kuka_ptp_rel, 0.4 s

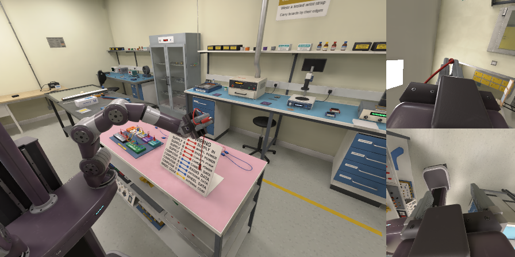R joints 19 -9 24 121 0 45 -19, 310 -273 217, 0 0 -100, 0 -100 0, 94. L joints 26 5 46 69 -52 -91 -47, 564 241 558, 60 -58 54, 53 -22 -82, 11. Torso joints 745. Base. Camera 688 -196 773, -32 82 -47, 94 34 -3

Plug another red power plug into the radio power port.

L: PTP_REL {A1 1.31, A2 8.77, A3 -4.76, A4 -15.74, A5 -17.57, A6 -7.48, A7 -16.00}
L: GRIP(0.1)
